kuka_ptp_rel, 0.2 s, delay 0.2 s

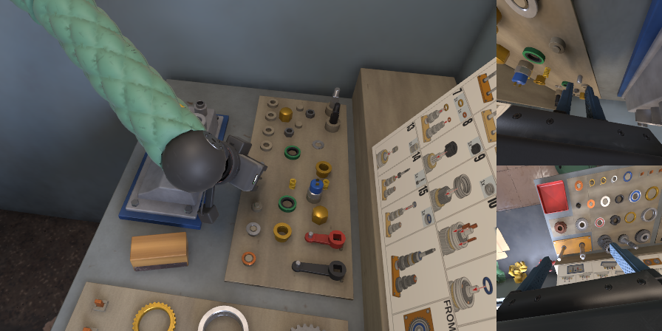R joints 108 42 -88 118 -72 96 -104, 633 -105 400, 0 0 -100, 0 100 0, 110. L joints 77 75 -99 115 33 -85 111, 700 587 50, 37 60 -71, -85 52 0, 23. Torso joints 668. Base. Camera 710 112 601, -2 65 -76, 100 6 2

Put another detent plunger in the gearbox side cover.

L: PTP_REL {A1 0.38, A2 0.59, A3 1.32, A4 -1.37, A5 6.06, A6 2.23, A7 -2.59}
